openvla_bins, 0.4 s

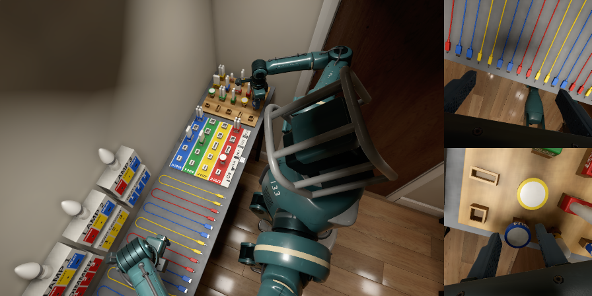R 160 -217 1230, 5 48 87, -14 -86 48, 47. L -183 337 750, 4 48 87, 27 -85 46, 110. Base. Camera 1045, -4 -48 -87

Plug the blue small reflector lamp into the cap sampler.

128 131 134 128 128 128 110 128 128 128 128 128 128 255 128 128 128
